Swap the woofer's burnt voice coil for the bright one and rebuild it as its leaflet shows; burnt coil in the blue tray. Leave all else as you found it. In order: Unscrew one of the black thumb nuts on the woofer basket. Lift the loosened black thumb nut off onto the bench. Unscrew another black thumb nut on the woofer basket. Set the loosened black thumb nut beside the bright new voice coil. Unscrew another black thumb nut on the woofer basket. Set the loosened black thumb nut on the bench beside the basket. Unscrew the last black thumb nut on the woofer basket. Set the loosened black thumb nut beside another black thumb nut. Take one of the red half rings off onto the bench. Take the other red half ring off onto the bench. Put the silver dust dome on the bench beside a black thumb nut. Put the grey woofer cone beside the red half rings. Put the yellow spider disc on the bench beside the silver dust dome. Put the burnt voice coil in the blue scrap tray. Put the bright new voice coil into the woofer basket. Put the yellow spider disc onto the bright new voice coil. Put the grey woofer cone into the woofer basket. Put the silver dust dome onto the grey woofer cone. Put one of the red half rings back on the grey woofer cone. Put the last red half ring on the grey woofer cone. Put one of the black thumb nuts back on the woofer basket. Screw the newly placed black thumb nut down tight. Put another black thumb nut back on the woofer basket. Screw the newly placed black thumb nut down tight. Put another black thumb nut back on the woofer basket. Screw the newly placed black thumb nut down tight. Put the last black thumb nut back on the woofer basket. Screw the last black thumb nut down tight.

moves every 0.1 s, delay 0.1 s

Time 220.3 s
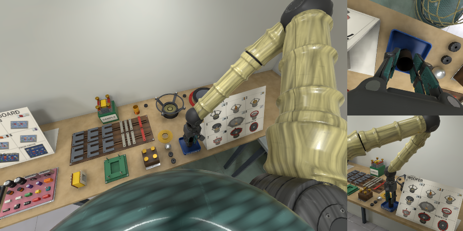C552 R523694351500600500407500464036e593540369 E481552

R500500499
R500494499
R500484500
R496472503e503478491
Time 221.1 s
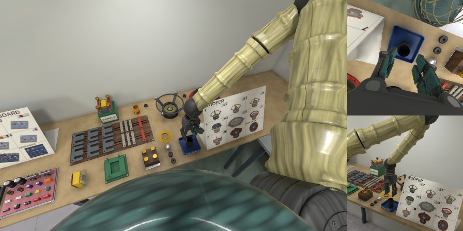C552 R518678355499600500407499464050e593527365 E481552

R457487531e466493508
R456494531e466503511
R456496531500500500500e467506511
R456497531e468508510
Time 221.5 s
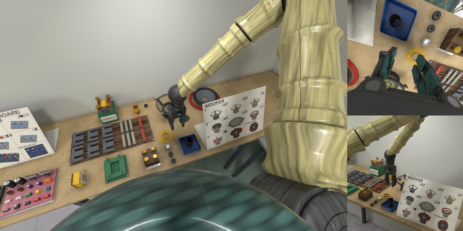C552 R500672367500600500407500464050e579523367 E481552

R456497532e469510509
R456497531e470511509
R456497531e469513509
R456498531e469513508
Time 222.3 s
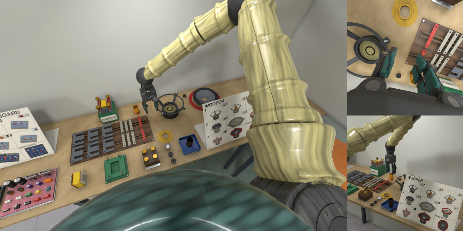C552 R459669396500600499407500464050e546535375 E481552

R457499531e466521504
R459502530e466522503
R462507527e468524502
R469516523
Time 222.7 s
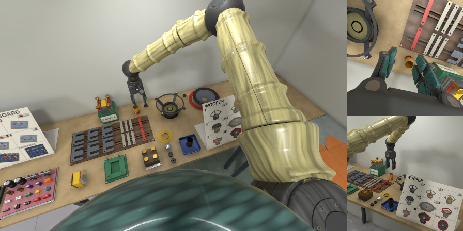C552 R442669408500600499407500464050e535542376 E481552

R476525518
R485528512
R494524505
R499516501e497512501
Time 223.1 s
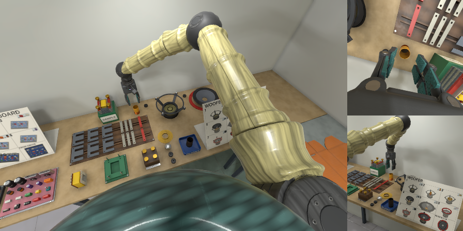C552 R431678416500600499407500464050e523554376 E481552

R501507501
hold
hold
hold
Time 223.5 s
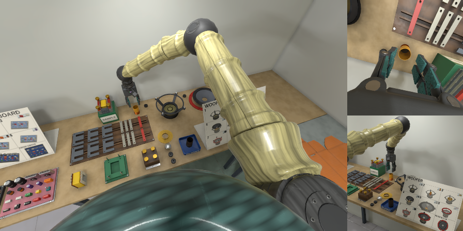C552 R430683417500600500407500464050e522558377 E481552

R501508498
R502517498
R502523498
R501524499
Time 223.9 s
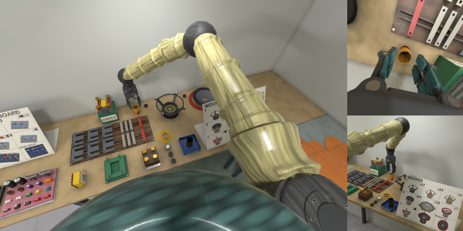C552 R431688416500600500407500464050e521560377 E481552

R500519499e496513500
R500512499e499509500
R500505500e499504500
Re501502500
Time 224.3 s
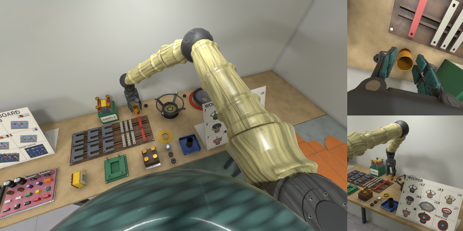C552 R431695416500600500407500464050e520565377 E481552

hold
R500500499500500500483
hold
hold
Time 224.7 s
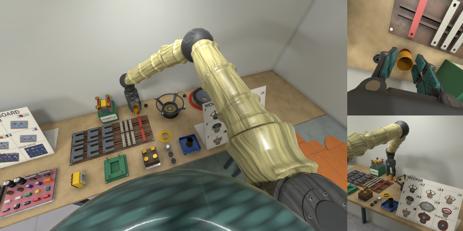C552 R431695416500600500407500464038e520565377 E481552

hold
hold
R500499500500500500495
hold
hold
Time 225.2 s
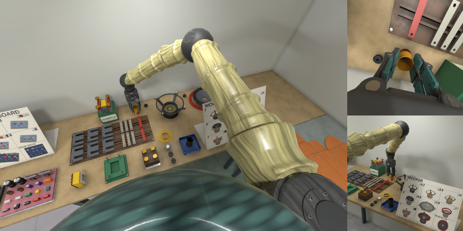C552 R431695416500600500407500464036e520565377 E481552

hold
R500490500
R500479500
R500465500e508477500
R501456499e510470499
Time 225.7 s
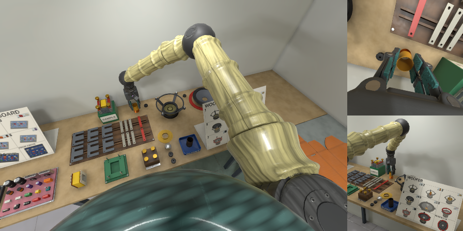C552 R431689416500600500407500464036e521562377 E481552

R506450500e517467499
R514452500e522468499
R527459500e531469499
R539468500e539472499
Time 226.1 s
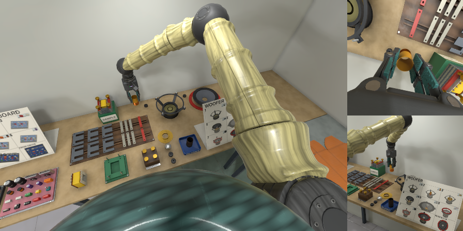C552 R438666416500600500407500464036e532544376 E481552

R547480501e543479499
R551489501e545484498
R553494501500501499500e545487497
R553495501e544490496
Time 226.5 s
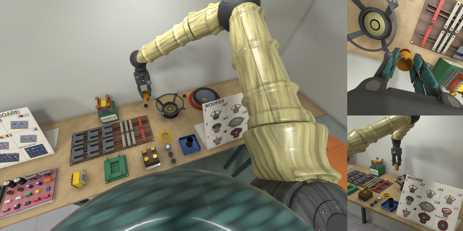C552 R456660416499600500407500464036e547538376 E481552

R553497500e544492495
R552497500e544493493
R549498501e541496493
R544500501
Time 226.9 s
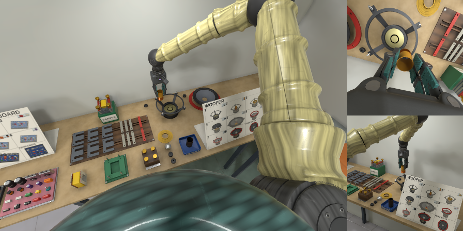C552 R479659417500600501407500464036e566533374 E481552

R532504500
R519506499
R507503500
R501501500
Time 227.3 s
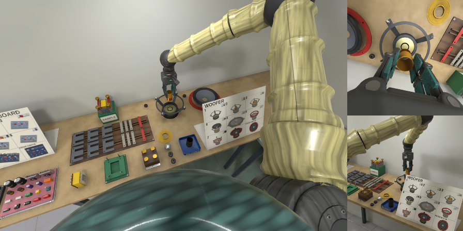C552 R492660417500600500407500464036e578533371 E481552

hold
hold
R500507500
R499516499
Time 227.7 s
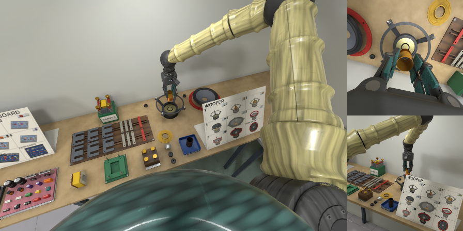C552 R492661417500600500407500464036e578533371 E481552

R499527499e495516506
R499534500e493522508
R500536500e491522508
R500533499e492518506
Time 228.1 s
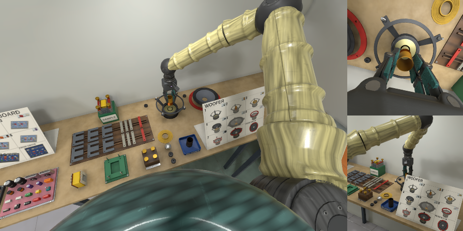C552 R491674417500600500407500464036e575540374 E481552

R499525499
R499516499
R500507499
hold
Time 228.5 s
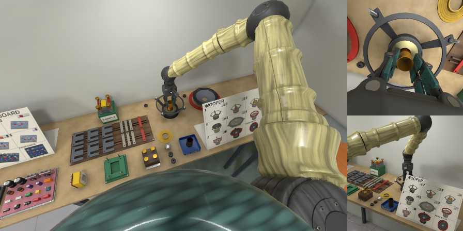C552 R492684417500600500407500464036e572546376 E481552

hold
R500500500
R500501500
R500503500
R499504500
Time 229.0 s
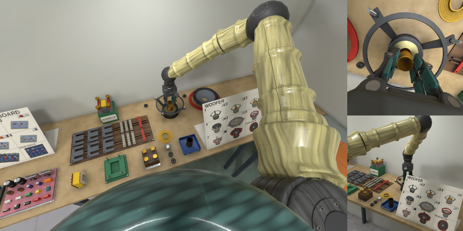C552 R492684417500600500407500464036e572546376 E481552

R499504499
R500505499
R500505500
R500505500
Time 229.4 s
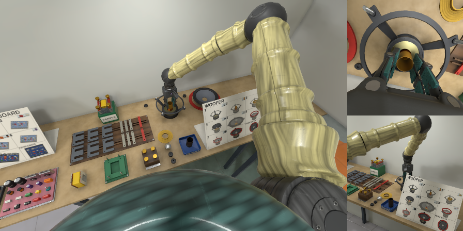C552 R492687417500600500407500464036e571548377 E481552

R500504500
R500504499
R499504499
R499505500
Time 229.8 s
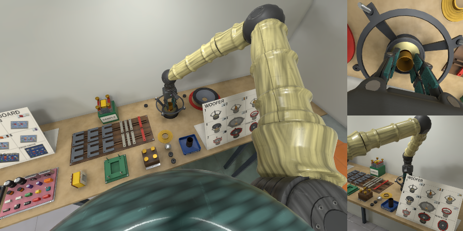C552 R492689417500600500407500464036e570549377 E481552

R499505500e501506501
R500505500
R500505499
R500505499
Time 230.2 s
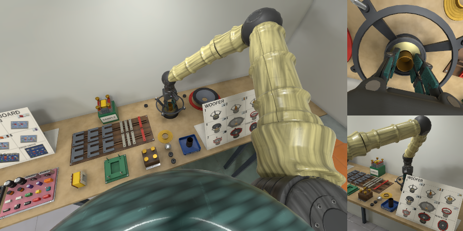C552 R491691417500600500407500464036e570551377 E481552

R500504499
hold
R500499500
hold
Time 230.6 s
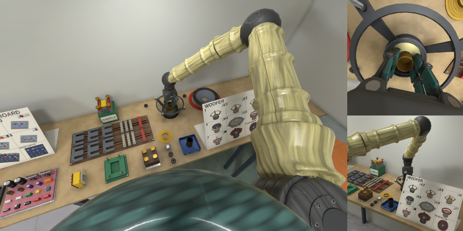C552 R492692417500600500407500464036e569552378 E481552

R499500500
hold
hold
hold
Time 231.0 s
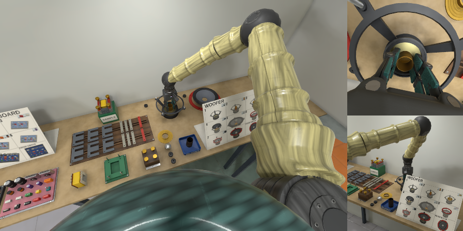C552 R491692417500600500407500464036e569552378 E481552

R500500499500500500514
hold
hold
R499499500
R499496500
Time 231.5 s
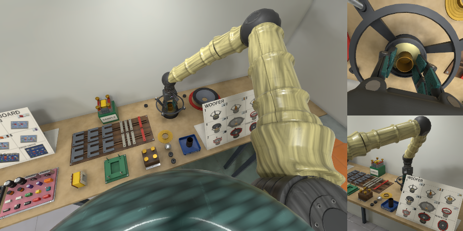C552 R492692417500600500407500464050e569552377 E481552

R500488500
R500478500
R500466499e511480494
R499457498e514476492
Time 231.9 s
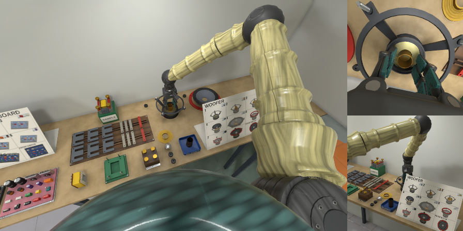C552 R491687417500600500407500464050e570548377 E481552

R499454494e514474491
R498457486
R495466473
R494478462499500500503e506477491
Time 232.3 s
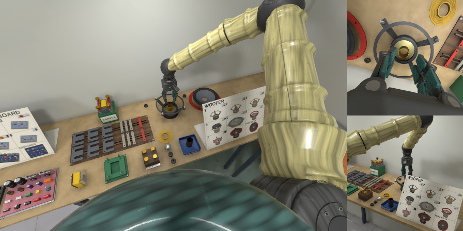C552 R491668414500600501407500464050e576536373 E481552

R493490455e502484494
R493500452e497488496
R493506451e492490498
R492510451e489493500
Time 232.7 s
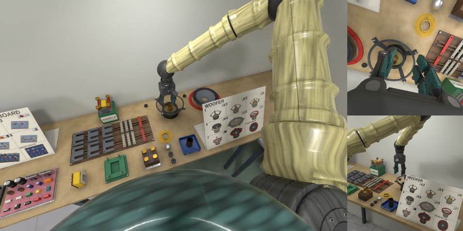C552 R489663395500600501406500465053e577527370 E481552

R492514453e485497502
R494522456e481503505
R495531463500499500500e478511508
R496538472e477519511
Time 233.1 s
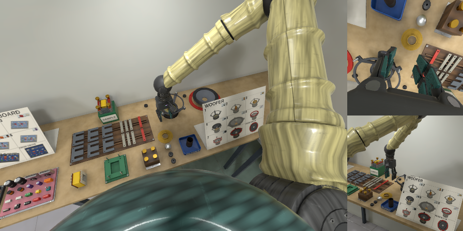C552 R486669375500600500406500465053e570526371 E481552

R497541483e480527512
R499538493e484526510
R500530498
R500518500
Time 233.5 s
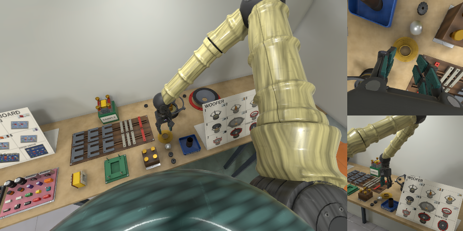C552 R485687366500600500407501464053e561536375 E481552

R500507499
hold
hold
hold
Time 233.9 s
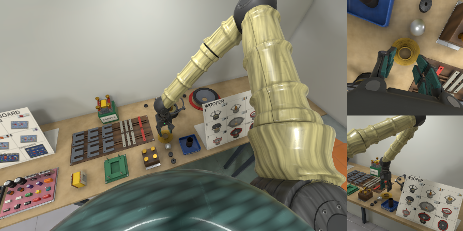C552 R485691366500600500407500464053e559539376 E481552

R499509500
R499518500
R500525501e494521505
R500527501e494523505
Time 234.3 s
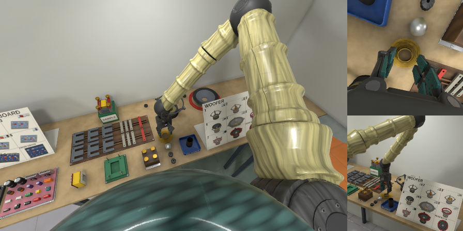C552 R485697366500600500407500464053e557542377 E481552

R500522499e495519504
R500514500e497511503
R499506500500500500500
hold
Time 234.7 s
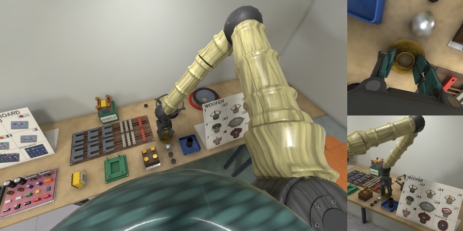C552 R485706366500600500407500464053e555550379 E481552

hold
R500499500500500500486
hold
hold
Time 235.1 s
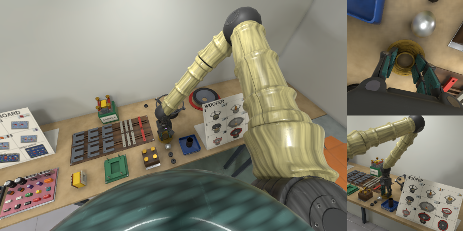C552 R485706366500600500407500464043e554551379 E481552

hold
hold
R500499500500500500496
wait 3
R500491500
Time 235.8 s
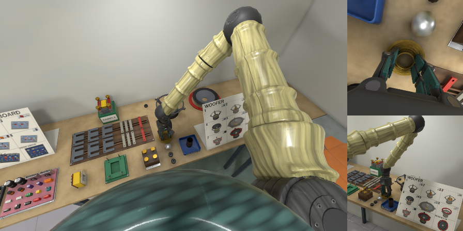C552 R485705366500600500407500464043e555551379 E481552

R500480500
R499468499
R499459499e515470492
R500453500e518466489
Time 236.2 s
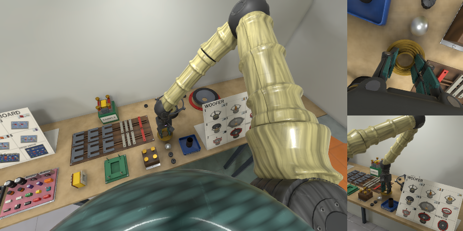C552 R485695366500600500407500464043e557544377 E481552

R501452503e520466488
R501455511e520470488
R502461521e522479490
R504472533e522490493
